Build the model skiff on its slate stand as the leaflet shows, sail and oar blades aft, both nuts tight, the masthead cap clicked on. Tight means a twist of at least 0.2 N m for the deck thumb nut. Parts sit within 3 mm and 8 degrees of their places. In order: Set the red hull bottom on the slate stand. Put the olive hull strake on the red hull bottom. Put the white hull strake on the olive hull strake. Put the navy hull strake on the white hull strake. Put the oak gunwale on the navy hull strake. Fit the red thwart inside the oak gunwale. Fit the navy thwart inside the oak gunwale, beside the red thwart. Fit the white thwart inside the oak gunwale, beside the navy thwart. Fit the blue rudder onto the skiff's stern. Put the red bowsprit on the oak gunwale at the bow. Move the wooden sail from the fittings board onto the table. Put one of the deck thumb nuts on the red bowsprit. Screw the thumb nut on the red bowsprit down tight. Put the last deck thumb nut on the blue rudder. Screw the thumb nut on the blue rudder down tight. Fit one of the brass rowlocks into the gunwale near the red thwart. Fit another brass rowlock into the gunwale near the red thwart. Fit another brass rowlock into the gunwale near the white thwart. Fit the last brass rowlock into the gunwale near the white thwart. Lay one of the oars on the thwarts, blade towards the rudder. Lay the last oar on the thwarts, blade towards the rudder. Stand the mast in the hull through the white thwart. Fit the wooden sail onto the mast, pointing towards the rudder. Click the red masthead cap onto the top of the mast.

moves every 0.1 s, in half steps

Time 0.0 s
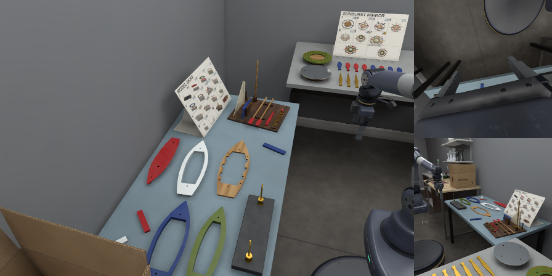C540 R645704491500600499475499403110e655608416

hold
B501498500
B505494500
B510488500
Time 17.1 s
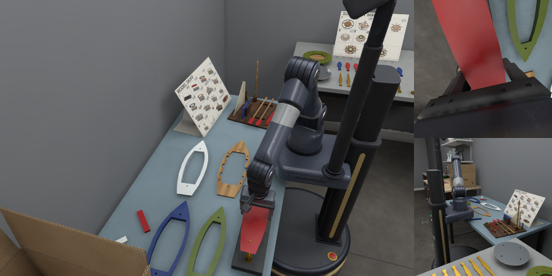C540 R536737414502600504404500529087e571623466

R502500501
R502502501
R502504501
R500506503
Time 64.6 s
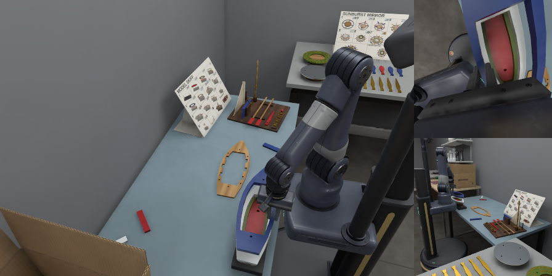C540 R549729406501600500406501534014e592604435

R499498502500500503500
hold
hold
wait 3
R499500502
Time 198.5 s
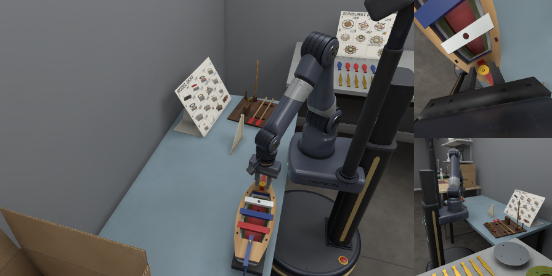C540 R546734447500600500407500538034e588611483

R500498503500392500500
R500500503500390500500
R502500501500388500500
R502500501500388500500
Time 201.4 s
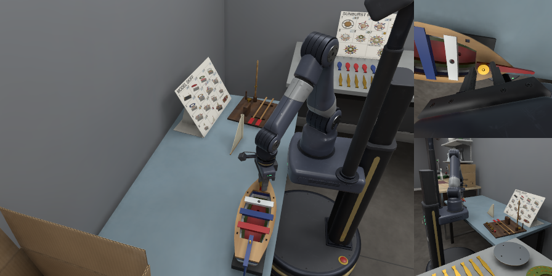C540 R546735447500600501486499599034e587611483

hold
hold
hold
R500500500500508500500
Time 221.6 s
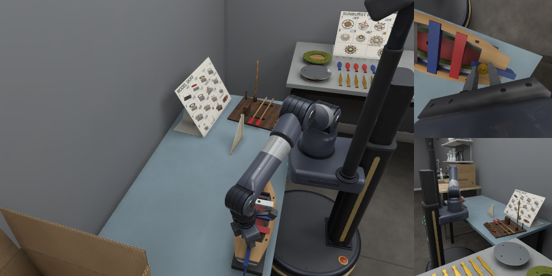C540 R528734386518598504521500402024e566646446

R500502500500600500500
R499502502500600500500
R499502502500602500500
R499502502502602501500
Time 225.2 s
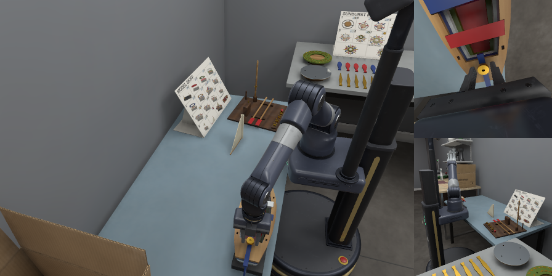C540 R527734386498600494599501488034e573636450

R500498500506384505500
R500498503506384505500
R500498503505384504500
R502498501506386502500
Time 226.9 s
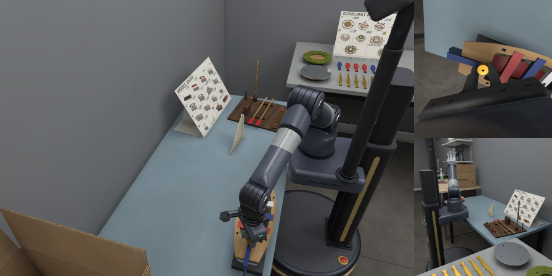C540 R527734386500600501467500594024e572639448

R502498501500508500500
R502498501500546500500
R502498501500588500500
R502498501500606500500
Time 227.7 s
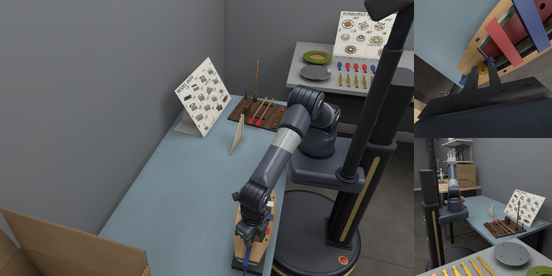C540 R527734386501600501574499567024e572639448

R502498501500612500500
R502498501500610500500
R502498501500612500500
R502498501500612500500
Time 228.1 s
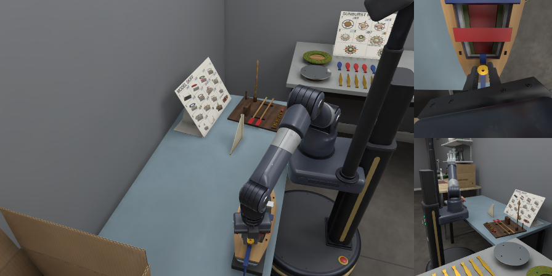C540 R527734386501600500599499489024e572639448

R500498500500612500500
R500498500500612500500
R500498500500610500500
R500498500500610500500
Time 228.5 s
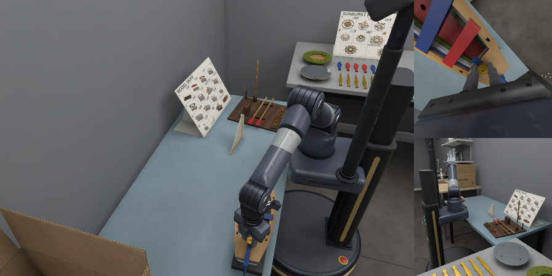C540 R527734386501600501558500418024e572639448

R500498500499610502500
R500498500499612502500
R502498501500610500500
R502498501500610500500
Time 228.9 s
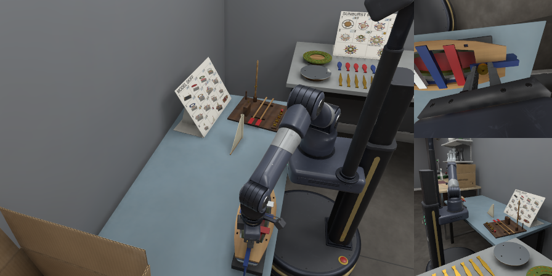C540 R527734386500600500478500402024e572639448

R502498501500610500500
R502498501500612500500
R502498501500614500500
R502498501500612500500
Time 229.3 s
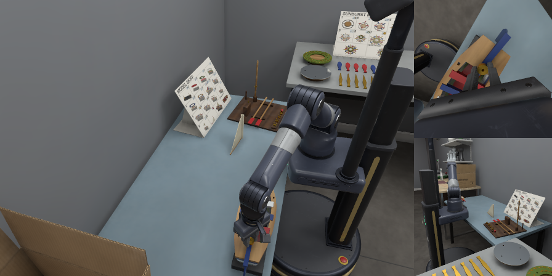C540 R527734386500600500413501451024e572639448

R502498501500610500500
R502498501500612500500
R502498501500604500500
R502498501500564500500
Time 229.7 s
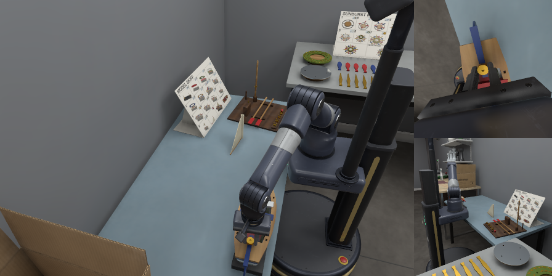C540 R527734386500600500405500530024e572639448

R502498501500522500500
hold
hold
R502498501500500500510
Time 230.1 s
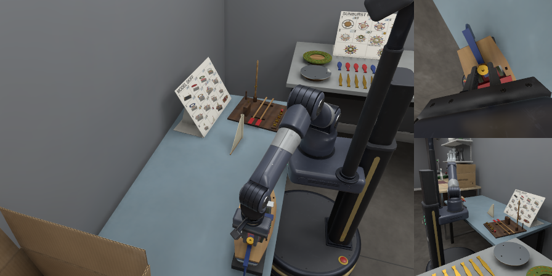C540 R527734386500600500408500539024e572639448

hold
hold
hold
R500498503500492500500
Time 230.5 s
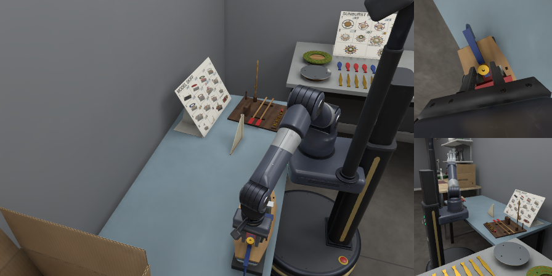C540 R528734386500600500408500538034e572639448

R500498503500454500500
R502498501500412500500
R502498501500392500500
R502500501500390500500
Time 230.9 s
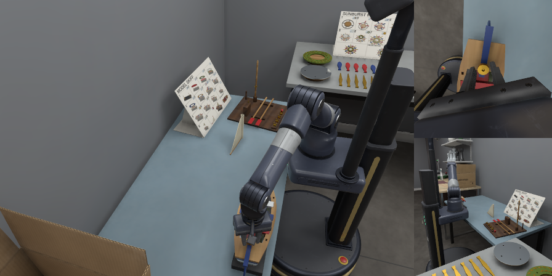C540 R528734386500600501403501475034e572639448

R500500503500388500500
R500498503500388500500
R500498500500390500500
R502498501500390500500
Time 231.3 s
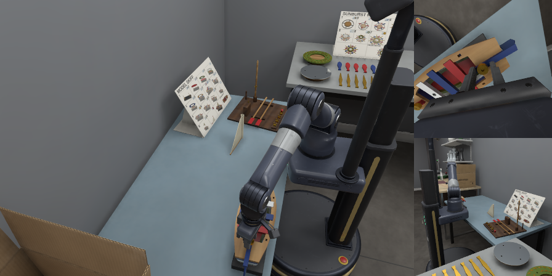C540 R527734386500600501454501411034e572639448

R502498501500388500500
R500498503500390500500
R500498503500390500500
R502498501500390500500
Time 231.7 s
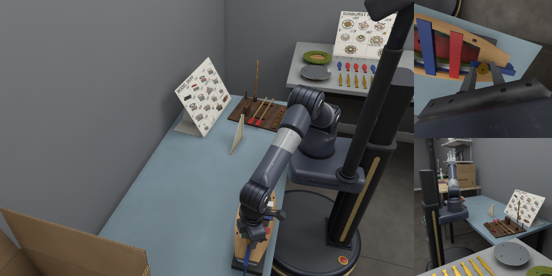C540 R527734386500600500536500407034e572639448

R502498501500388500500
R502500501500390500500
R500500503500390500500
R500498503500390500500
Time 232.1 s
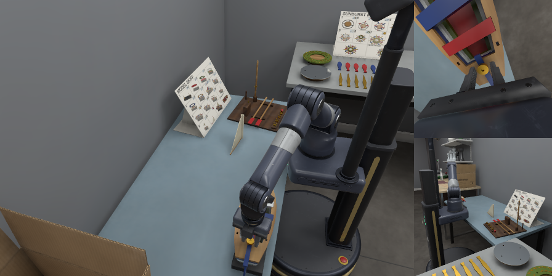C540 R527734386500600500593500464034e572639448

R502498501500390500500
R502498501500390500500
R502498501500390500500
R502498501500388500500
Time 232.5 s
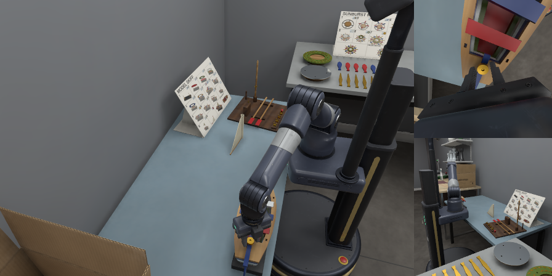C540 R527734386501600500589499545034e572639448

R502500501500386500500
R502500501500388500500
R499498502500390500500
R499498502499390502500
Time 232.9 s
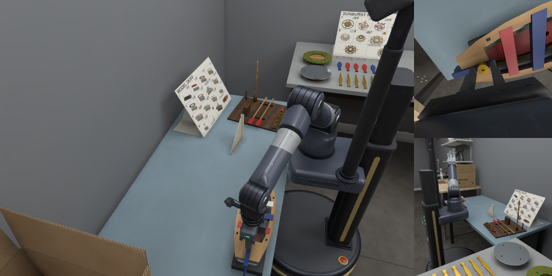C540 R527734386501600501527499596034e572639448

R502498501499390502500
R502498501500396500500
R502498501500434500500
hold
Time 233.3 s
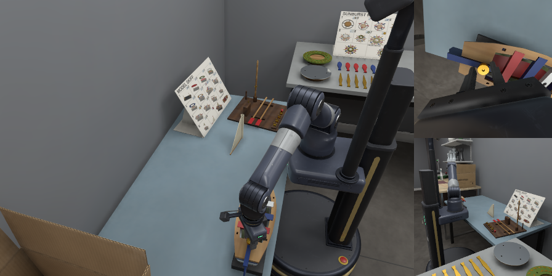C540 R527734386501600500467500594034e572639448

hold
R500498503500500500500
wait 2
R502500501500500500466
hold
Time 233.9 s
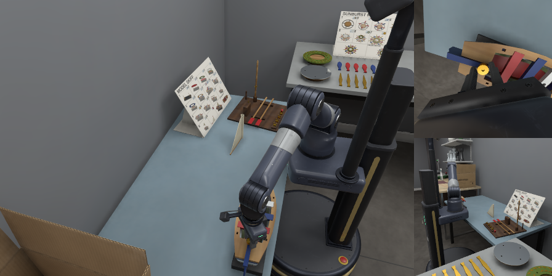C540 R527734386501600501467500594025e572639448

R502498501
hold
R502498501500508500500
R502498501500548500500
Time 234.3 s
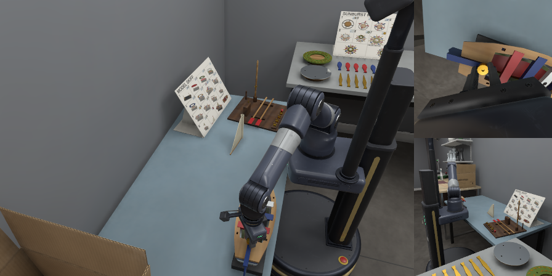C540 R527734386501600501473500596024e572639448

R502498501500588500500
R502498501500606500500
R502498501500612500500
R502498501500612500500
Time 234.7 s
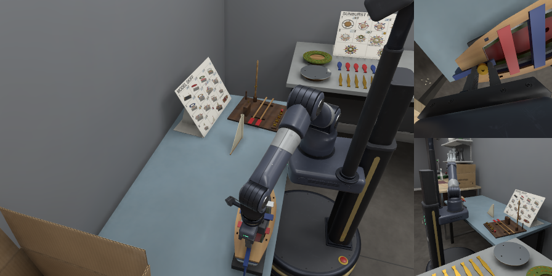C540 R527734386501600500550499587024e572639448

R502498501500610500500
R502498501500612500500
R502498501500610500500
R502498501500610500500
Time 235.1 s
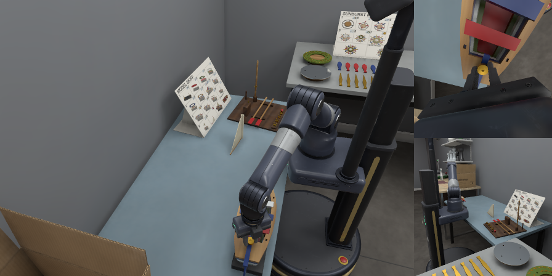C540 R527735386501600500598499521024e572639448

R502498501500612500500
R502498501500612500500
R502498501500612500500
R502498501500610500500
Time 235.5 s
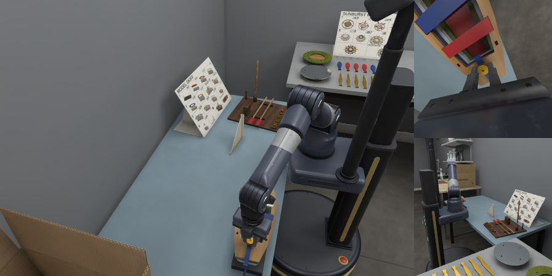C540 R527735386501600500581500441024e572639448

R502498501500610500500
R500498500500612500500
R502498501500612500500
R502498501500612500500
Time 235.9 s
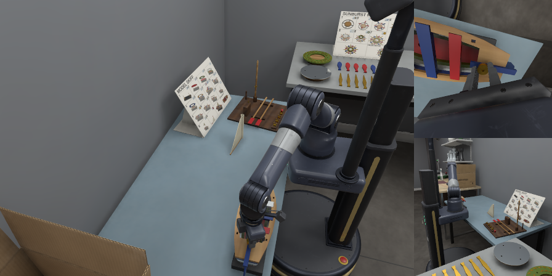C540 R527735386500600500510500400024e572639448

R502498501500612500500
R502498501500610500500
R502498501500612500500
R502498501500612500500
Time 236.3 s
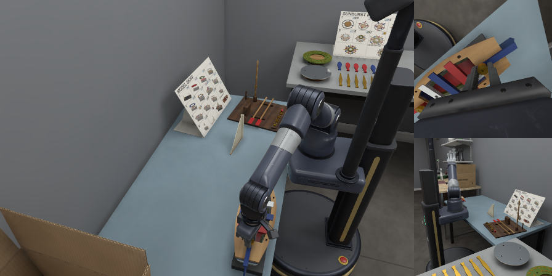C540 R527735386500600500432500427024e572639448

R502498501500610500500
R502498501500610500500
R502498501500610500500
R502498501500612500500
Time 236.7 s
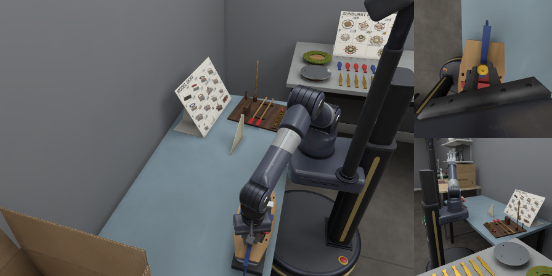C540 R527735386500600500400500500024e572639448

R502498501500604500500
R502498501500566500500
hold
hold
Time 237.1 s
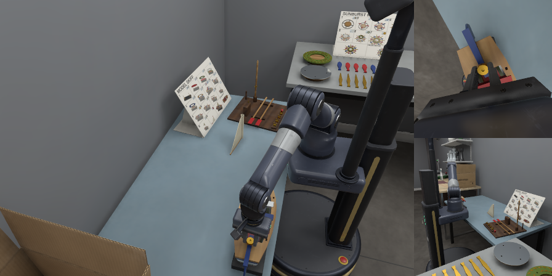C540 R527735386500600501408500539024e572639448

R502498501500500500500
R502498501500500500510
hold
hold
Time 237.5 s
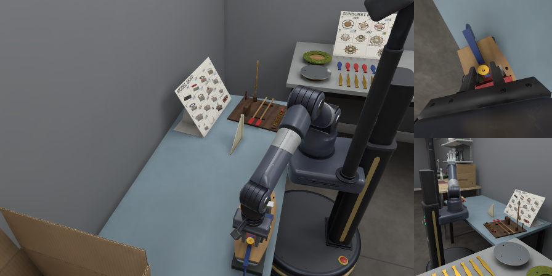C540 R528735386500600501408500539034e572639448

hold
R500498503500492500500
R500498503500454500500
R502498501500412500500
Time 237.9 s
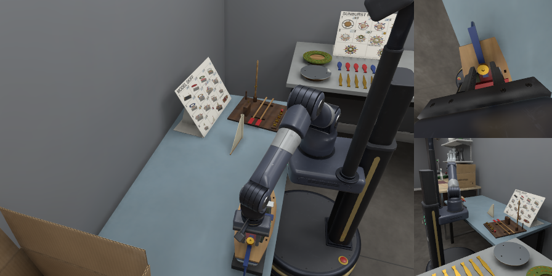C540 R527735386500600501401500516034e572639448

R502498501500392500500
R502498501500390500500
R500498503500390500500
R500500503500390500500
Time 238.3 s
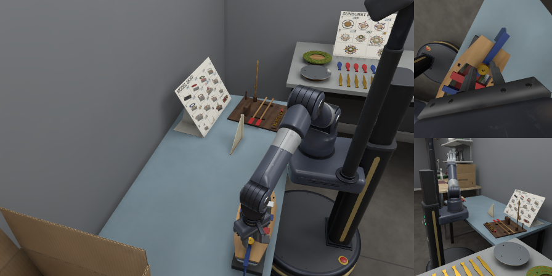C540 R527734386500600501421500438034e572639448

R500500500500390500500
R502498501500388500500
R502498501500388500500
R500498503500390500500
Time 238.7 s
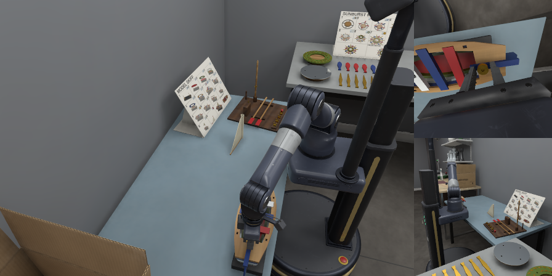C540 R527735386500600500494500400034e572639448

R500498503500390500500
R502498501500388500500
R502498501500388500500
R502500501500390500500
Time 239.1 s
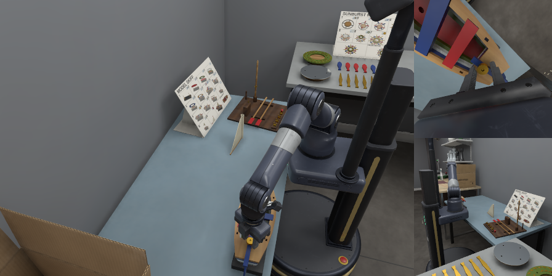C540 R527734386500600500571500429034e572639448

R502500501500390500500
R502498501500390500500
R500498503500390500500
R500498503500388500500
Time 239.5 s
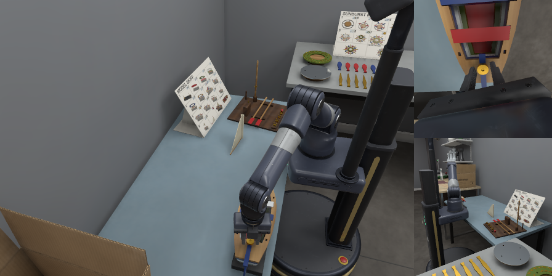C540 R527735386501600500600499505034e572639448

R502498501502390501500
R500498500502388501500
R502498501500390500500
R500500503500388500500
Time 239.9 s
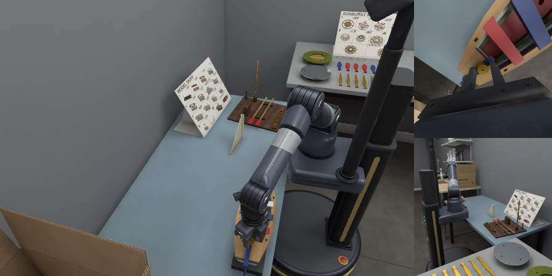C540 R528735386500600501563499578034e572639448

R500498503500390500500
R502498501500390500500
R502498501500390500500
R502498501500396500500
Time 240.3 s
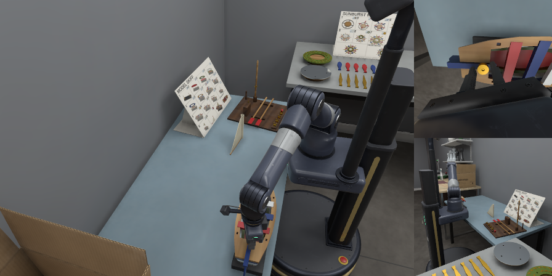C540 R527734386500600501485499599034e572639448

R502498501500434500500
hold
hold
hold
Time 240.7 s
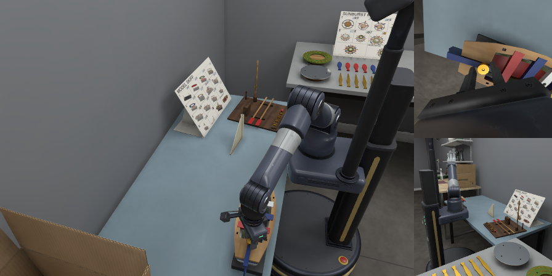C540 R528734386500600501467499594034e572639448

R500500503500500500466
hold
hold
R500498500
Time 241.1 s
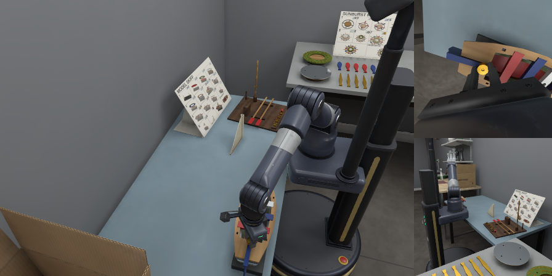C540 R527735386500600501467499594024e572639448

R500498500500524500500
R500498500499570502500
R500498500499602502500
R500498500499610502500
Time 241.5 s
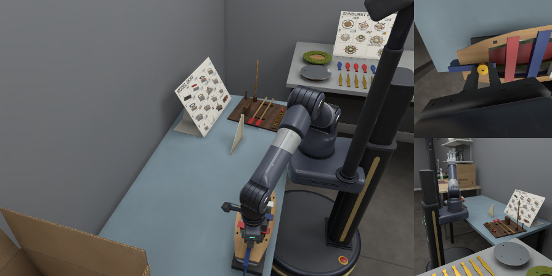C540 R527735386500600501521499598024e572639448

R500498500500612500500
R502498501500612500500
R502498501499610502500
R502498501499612502500
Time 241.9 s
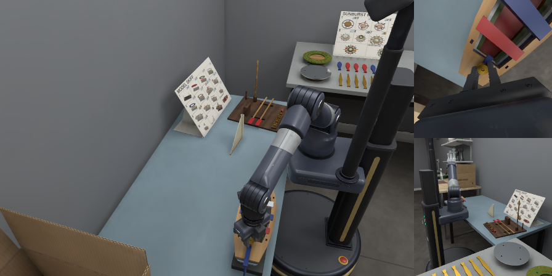C540 R527735386500600501587499550024e572639448

R502498501499612502500
R502498501500610500500
R502498501500610500500
R502498501499610502500
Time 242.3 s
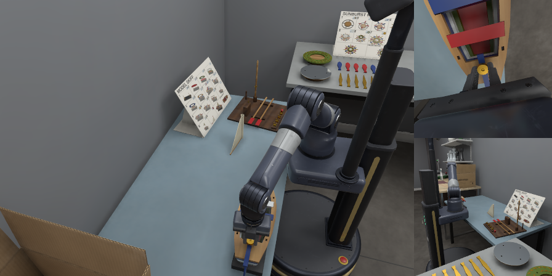C540 R527735386500600501595500469024e572639448

R502498501499612502500
R502498501500612500500
R502498501500610500500
R502498501500610500500
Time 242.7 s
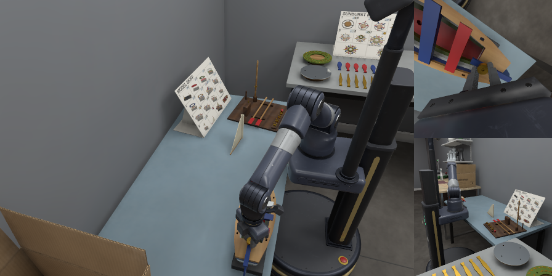C540 R527735386500600501540501409024e572639448

R502498501499610502500
R502498501499612502500
R502498501500610500500
R502498501498610499500
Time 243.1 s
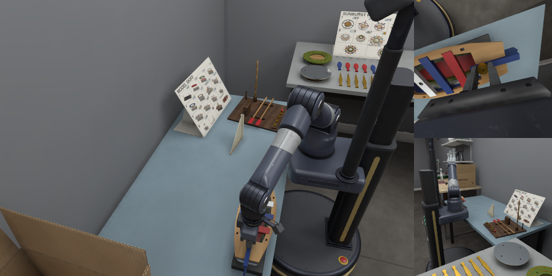C540 R527735386500600501459501409024e572639448

R502498501498612499500
R502498501500612500500
R502498501499610502500
R502498501499610502500
